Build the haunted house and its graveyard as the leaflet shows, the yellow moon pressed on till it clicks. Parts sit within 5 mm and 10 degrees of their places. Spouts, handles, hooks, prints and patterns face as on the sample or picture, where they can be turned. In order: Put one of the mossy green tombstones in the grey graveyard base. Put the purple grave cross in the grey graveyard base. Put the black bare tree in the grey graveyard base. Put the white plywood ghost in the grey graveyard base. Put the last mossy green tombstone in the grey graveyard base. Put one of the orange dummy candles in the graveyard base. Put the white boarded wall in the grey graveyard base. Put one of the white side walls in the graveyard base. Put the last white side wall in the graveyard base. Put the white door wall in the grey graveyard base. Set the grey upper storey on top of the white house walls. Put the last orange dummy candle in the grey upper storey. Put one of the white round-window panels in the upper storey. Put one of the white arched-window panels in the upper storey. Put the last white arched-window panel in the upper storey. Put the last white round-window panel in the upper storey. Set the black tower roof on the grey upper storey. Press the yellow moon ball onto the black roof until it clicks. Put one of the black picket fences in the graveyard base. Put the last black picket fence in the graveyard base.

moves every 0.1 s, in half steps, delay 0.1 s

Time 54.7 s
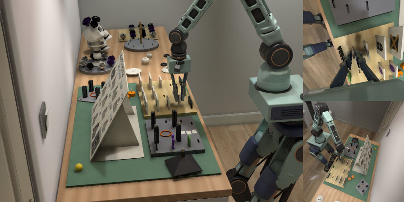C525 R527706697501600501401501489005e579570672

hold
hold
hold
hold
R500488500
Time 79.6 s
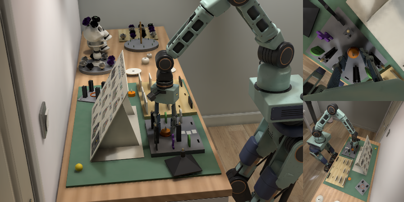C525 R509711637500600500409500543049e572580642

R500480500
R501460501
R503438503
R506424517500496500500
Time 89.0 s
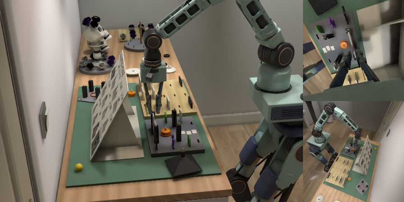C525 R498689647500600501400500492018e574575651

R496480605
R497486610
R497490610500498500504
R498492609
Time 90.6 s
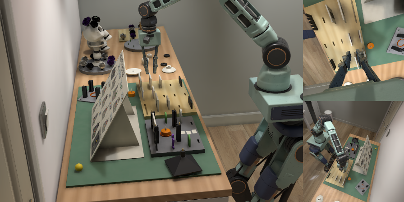C525 R496689743500600500401500490022e560585690

R497526586
R498526559
R498522531
R500512511
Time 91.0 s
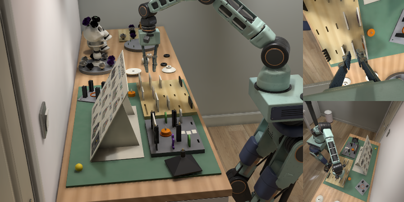C525 R496694754500600500401500489022e557592699

R500504503
hold
hold
R499508499
R499520499
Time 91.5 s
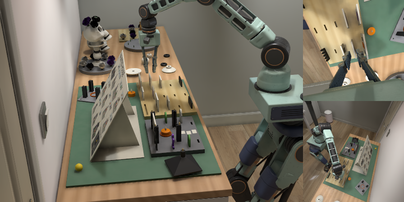C525 R496694755500600500401500489022e556592699

R499536496
R499544496499500501500
R499538499
R500526500499500501478
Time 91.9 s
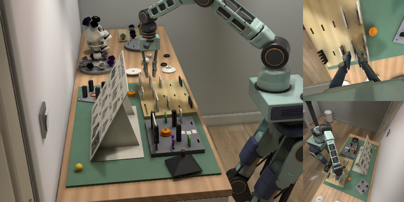C525 R496702754499600500401499489022e554595700

R500514500
hold
hold
R500500500
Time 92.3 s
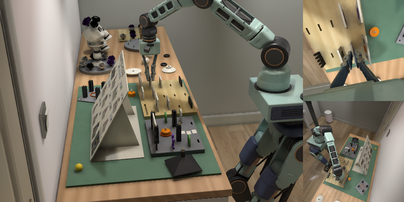C525 R496705754499600499401499489005e554596700

hold
hold
hold
hold
R500486500
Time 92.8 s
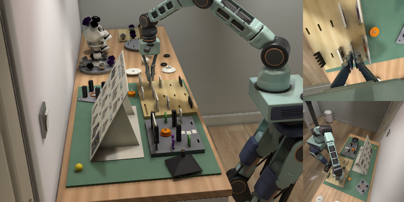C525 R496705754499600499401499489004e554596700

R500470497
R505450489500494500500
R511440474501488499500
R520438447501478499500
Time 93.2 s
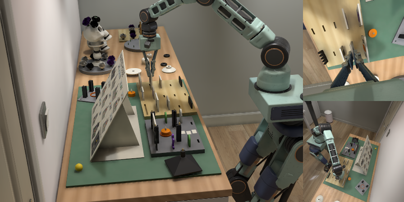C525 R497694750499600500402499483004e558590698

R532446420501470499500
R536456405500466500500
R535464400499466499500
R532472400500466497500
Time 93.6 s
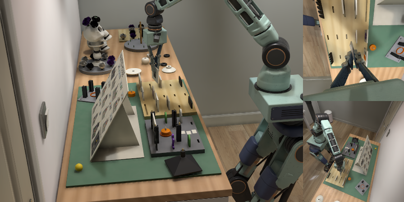C525 R504685732498600500408498461004e570577686

R532476398500464497500
R530478393499464499500
R526480395499464499500
R521482392500464497500
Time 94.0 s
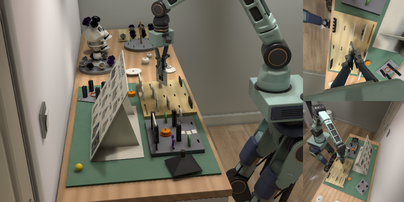C525 R510680707499600501424499435004e582569678

R519484391500464497500
R516486388499464499500
R515488389499464499500
R511490391499466499500
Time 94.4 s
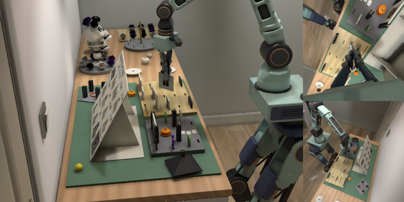C525 R513677685499600501441500419004e590565672

R506492390499466499500
R505494388499464499500
R502496388499464499500
R499496388500464500500
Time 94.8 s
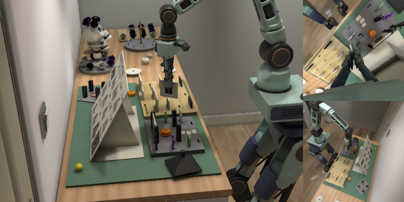C525 R514676661500600501465501406004e592565667

R496500388500464500500
R492502387499464499500
R489506390499464499500
R488510397499466501500
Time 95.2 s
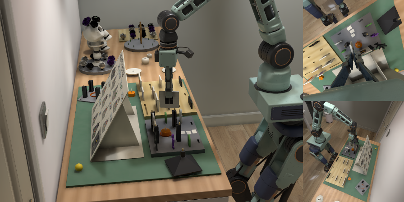C525 R513676638501600501491501400004e587567661

R488516408499470501500
R490518435499480501500
R492520465499488501500
R498512487
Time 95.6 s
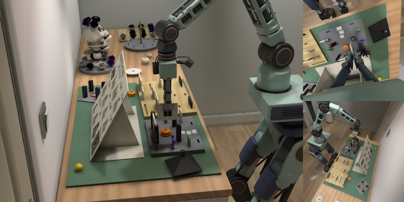C525 R510680623500600501508501400004e581570656

hold
hold
hold
hold
R497502500499500499500
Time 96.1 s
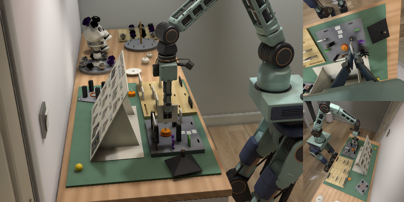C525 R511680623499600501508501400004e581570656

R497506500
R497510500500500497500
R497510500
R497510500499500499500
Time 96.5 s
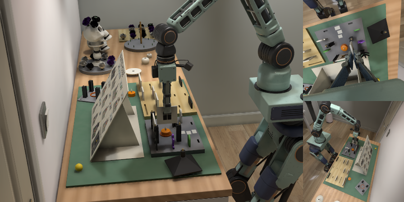C525 R510682622501600500509500400004e579571656

R499510501
R501510501
R501510499
R500510500
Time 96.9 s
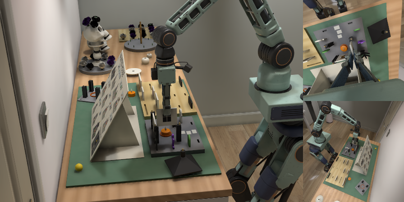C525 R510685623501600499509499400004e579572656

R500508500
hold
hold
R500500500
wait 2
R500506500
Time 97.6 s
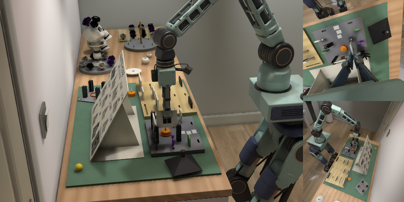C525 R510685623501600499509499400004e578572656

R500514500
R499526499
R499536499
R500544500
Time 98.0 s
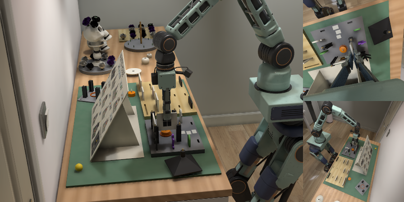C525 R510691622501600499509499400004e576574655

R499546501
R500542500
R500538500
R500530500
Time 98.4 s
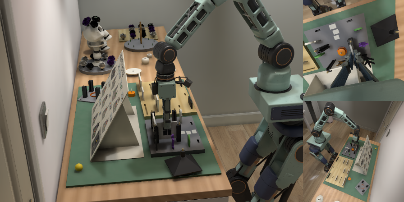C525 R510700622501600499509499400004e572576653

R500520500500500500512
R500510500
hold
hold
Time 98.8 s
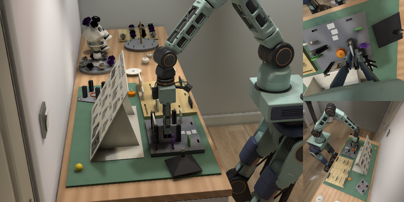C525 R510703623501600500509499400018e571577652

R500498500
hold
hold
R500486500
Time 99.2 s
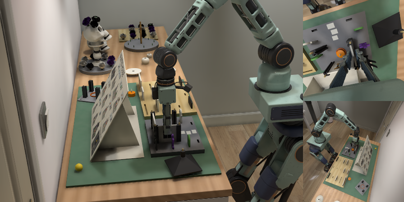C525 R510703623501600499509499400018e571577652

R500472500
R499460504500502500500
R500454511500508500500
R499458527500520500500
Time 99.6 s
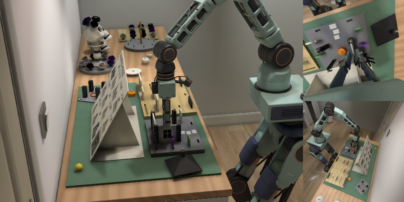C525 R510695624501600499506499400018e574574654

R495468543500528500500
R494478555501534499500
R493482560501536499500
R493486560500536500500
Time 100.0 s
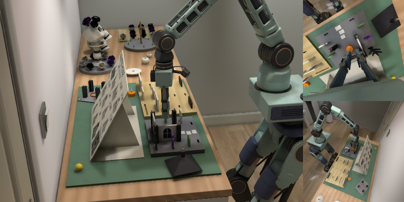C525 R509689634501600500482500402018e578572658

R493490560500536500504
R493492562500536500500
R494492561500536500500
R494494561501536501500
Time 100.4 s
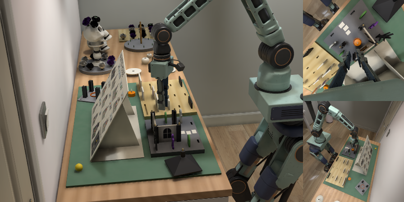C525 R507687649501600499453499412022e580570661

R493496562501536501500
R493498560500536500500
R494498561500536500500
R493498562500536500500
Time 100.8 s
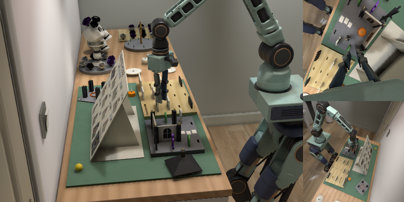C525 R506686661500600499433499426022e580570664

R493500560500536500500
R491502561503536500500
R493504560503536500500
R494506561500536500500
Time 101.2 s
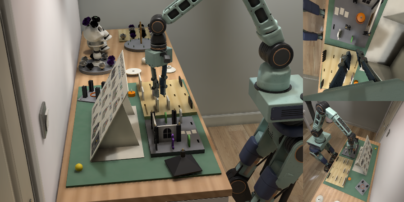C525 R504687674500600500415500447022e579570667

R493506562500536500500
R493508560500536500500
R494512561501536501500
R494518555501532501500
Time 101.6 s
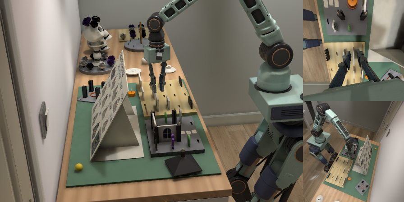C525 R503689689500600500403500474022e576572669

R494522550501530501500
R496522533500522500500
R499520518500514500500
R499512507
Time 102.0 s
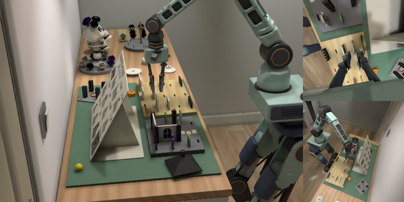C525 R502693695500600500401500488022e572574671

hold
hold
hold
R499510499
R499522499
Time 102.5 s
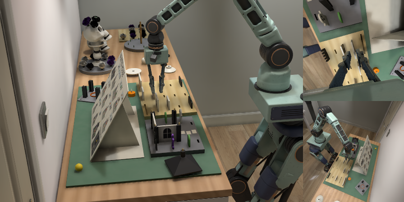C525 R502694695500600500401500489022e571575671

R499536499
R499544499
R500540500
R500528500500500500478
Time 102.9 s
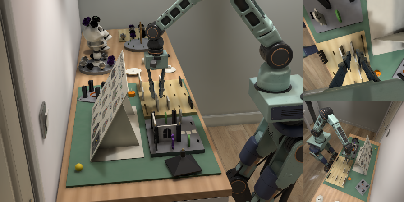C525 R502702695500600500401500489022e567578671

R500514500
R500506500
hold
hold
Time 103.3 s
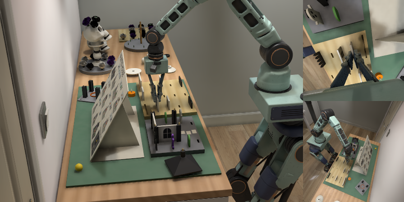C525 R502705695500600500401500489005e566578671

hold
hold
R500488500
R501476499
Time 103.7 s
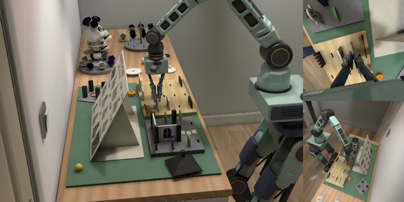C525 R502705695500600500401500489004e566578671

R501464499500496500500
R501460496500490500500
R503460486500480500500
R504464476500472500500
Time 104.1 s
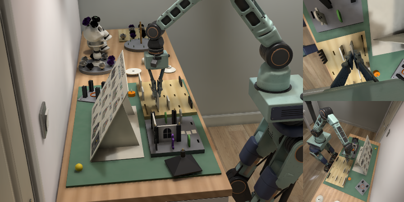C525 R502696693499600500402499480004e571575671

R504466470500466500500
R504468467500464500500
R505474466501464499500
R505476463501464499500
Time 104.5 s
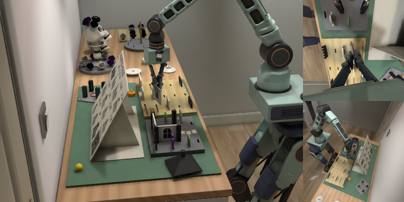C525 R503689687499600500410499456004e576571670

R505478463500464500500
R505478463499464499500
R505480463499464499500
R504482465500464500500
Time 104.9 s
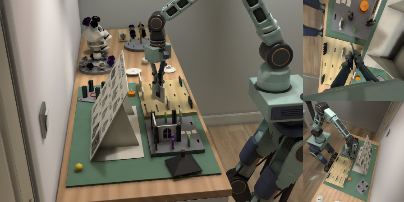C525 R504685680500600500424500436004e580570669

R505482463500464500500
R505482463500464500500
R503484462500466500500
R505486460499466499500
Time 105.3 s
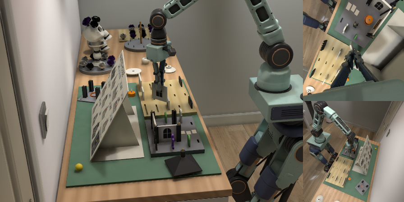C525 R505681672499600500444500417004e583568668

R506486462499464499500
R505488463500464500500
R503490462500464500500
R505492460500464500500
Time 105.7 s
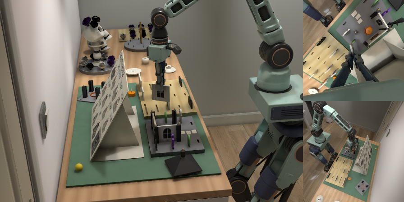C525 R506678663500600500468500405004e584567667

R506494462500464500500
R505498463500466500500
R505506466500468500500
R504512470500470500500
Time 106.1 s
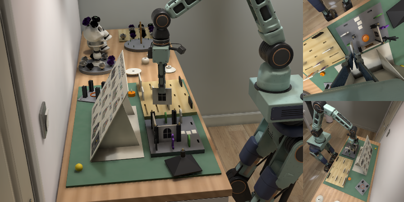C525 R507678654500600500497500400004e585567666

R502516480500478500500
R501516490500486500500
R501510496
hold
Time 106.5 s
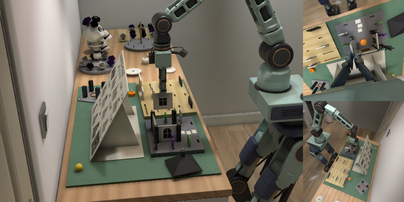C525 R508680651500600500509500400004e583568665

hold
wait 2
R499504499
R499506499
R499508499
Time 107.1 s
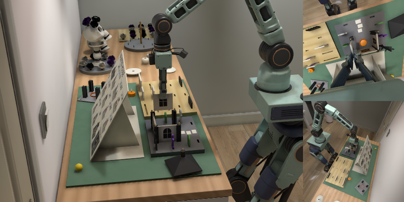C525 R508681651500600500509500400004e583568665

R499508499
R499510499
R500510500499500499500
R499508501
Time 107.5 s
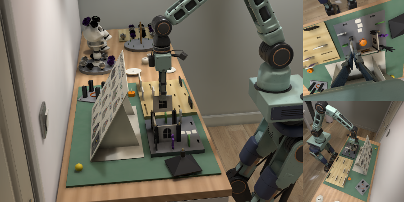C525 R508683651500600500509500400004e582569665

R499510501
R500510500
R500508500
hold
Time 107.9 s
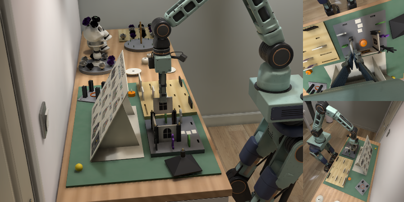C525 R508685651501600499509499400004e581569665

hold
hold
R500506500
R500514500
R500526500
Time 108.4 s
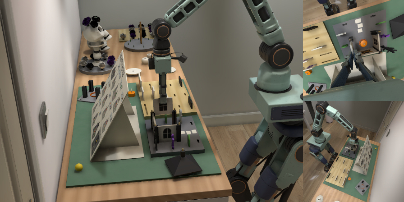C525 R508686651501600499509499400004e580570665

R499536499
R499544499
R500546500
R499542501
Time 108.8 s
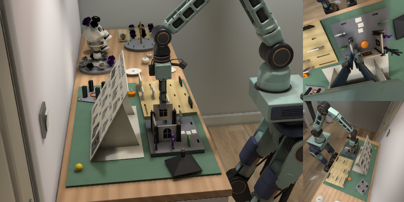C525 R507695651501600499509499400004e576572664

R500538500
R500528500
R500518500500500500512
R499516499
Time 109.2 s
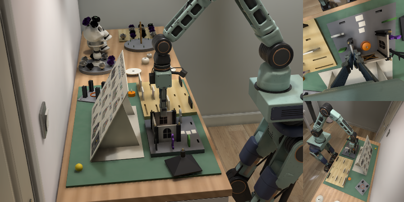C525 R508700651500600499509499400004e573574664

hold
R500500500
hold
hold
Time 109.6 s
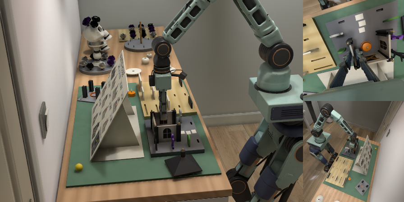C525 R507702651500600499509499400018e572574664

R500500500
hold
hold
R500486500
R500472500
